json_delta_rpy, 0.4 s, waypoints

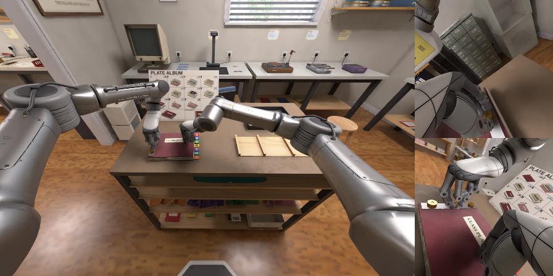R 634 108 43, 0 19 -98, 76 63 12, 0, tips 22 48 87, 18 54 135, 7 47 80, -11 44 72. L 630 260 52, 0 -1 -100, 100 0 0, 12, tips 16 -35 134, 25 -65 135, 7 -62 134, -12 -47 60. Base. Head 0 42. Camera 139 1 517, 74 0 -67, 0 -100 0

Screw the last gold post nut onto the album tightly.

{"right": {"position": {"x": 0.7, "y": -1.0, "z": -8.0}, "rotation": {"roll": -0.3, "pitch": 0.4, "yaw": -0.1}, "thumb": {"thumb_x": -0.4, "thumb_y": -0.2, "thumb_z": 0.5}, "index": {"index_x": -2.1, "index_y": 11.3, "index_z": 2.1}, "middle": {"middle_x": -0.5, "middle_y": -0.1, "middle_z": -0.7}, "ring": {"ring_x": -0.1, "ring_y": -0.1, "ring_z": 0.0}}, "left": {"position": {"x": -0.1, "y": 1.1, "z": -2.3}, "rotation": {"roll": 0.7, "pitch": 0.1, "yaw": -16.6}, "grip": 0.00, "thumb": {"thumb_x": 0.9, "thumb_y": -21.7, "thumb_z": -8.0}, "index": {"index_x": -2.1, "index_y": 14.1, "index_z": -5.0}, "middle": {"middle_x": 0.0, "middle_y": 5.9, "middle_z": -3.0}, "ring": {"ring_x": 0.0, "ring_y": -0.1, "ring_z": 0.0}}, "head": {"pan": 0.2, "tilt": 0.1}}
